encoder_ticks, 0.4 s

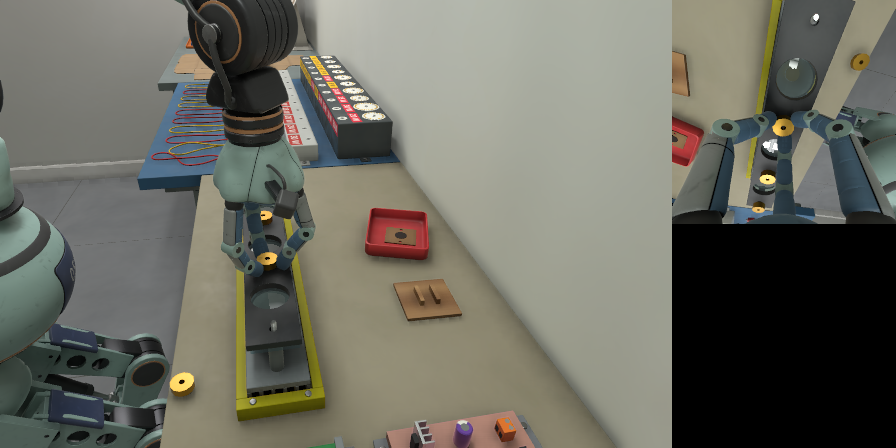R joints 48 18 113 11 42 158, 279 -325 101, 0 -1 -100, -83 55 -1, 20, tips 0 -18 147, 15 9 147, -15 9 146. Torso joints 197. Base. Camera 142 -744 414, 41 75 -52, 88 -47 1
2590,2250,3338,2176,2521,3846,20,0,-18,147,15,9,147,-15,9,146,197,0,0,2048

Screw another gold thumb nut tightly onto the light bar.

2591,2250,3339,2177,2521,3980,34,0,-25,147,21,13,147,-22,13,146,197,0,0,2048
